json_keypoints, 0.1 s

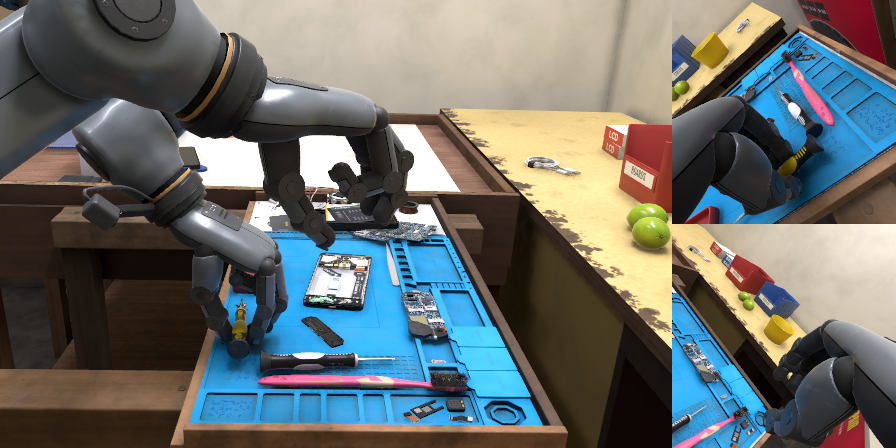R 647 -337 186, 35 3 -94, 93 8 35, 31, tips 17 23 123, 26 71 125, 6 70 124, -13 40 66. L 598 -200 20, 2 -2 -100, -92 40 -3, 9, tips 17 -32 123, 24 -57 125, 6 -57 125, -14 -42 56. Camera 451 -746 353, 39 85 -36, 91 -40 3
{"right": {"points": [605.4, -340.7, 298.4, 623.6, -339.5, 177.1, 671.1, -335.4, 195.0], "thumb": [16.8, 23.1, 123.2], "index": [25.7, 70.7, 124.6], "middle": [5.6, 70.4, 124.4], "ring": [-13.1, 40.3, 66.4]}, "left": {"points": [595.5, -197.6, 140.2, 584.7, -193.8, 19.9, 611.3, -205.4, 20.6], "thumb": [16.8, -31.5, 123.5], "index": [24.4, -57.4, 125.2], "middle": [5.6, -56.6, 124.8], "ring": [-13.5, -42.4, 56.2]}}

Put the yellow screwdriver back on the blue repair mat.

{"right": {"points": [605.3, -340.7, 298.5, 623.5, -339.5, 177.2, 671.0, -335.3, 195.1], "thumb": [17.0, 22.8, 123.2], "index": [25.5, 70.8, 124.5], "middle": [5.6, 70.5, 124.4], "ring": [-13.2, 40.4, 66.4]}, "left": {"points": [595.6, -197.5, 140.7, 584.4, -193.4, 20.4, 612.3, -205.6, 21.2], "thumb": [16.9, -31.0, 123.3], "index": [24.4, -58.1, 125.1], "middle": [5.6, -57.4, 124.5], "ring": [-13.3, -41.7, 56.9]}}
